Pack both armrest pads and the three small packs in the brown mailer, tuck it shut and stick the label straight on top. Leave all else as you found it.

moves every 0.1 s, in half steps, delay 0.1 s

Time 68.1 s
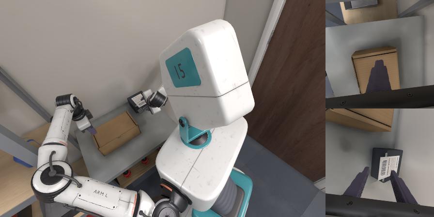C547 R451670420457567560463426556058e529592427 L387662366489598515443481580000e416600284

R500500500 L500500500501500501500
hold
hold
hold
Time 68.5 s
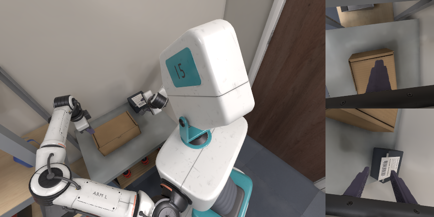C547 R451671420457567560461426554058e528592427 L386661366488598517443479580000e416600283

hold
R497500506507500507500
R495500512516500512500
R493500513520500513500
R492498514520500513500
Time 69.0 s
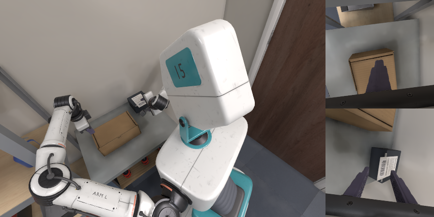C547 R451671421454561564465421550058e527593426 L386661366488598517443479580000e416600283

R489500517517500514500
R485506519513500509500e476506491
R485510522507500504500
R487510520
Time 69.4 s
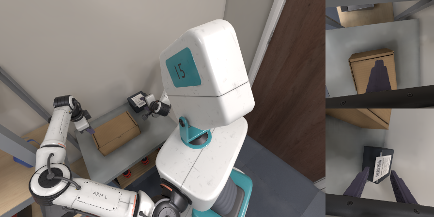C547 R448671425449548571472412539058e521594424 L386661366488598517443479580000e416600283

hold
R499502504
hold
R500500500500500500460
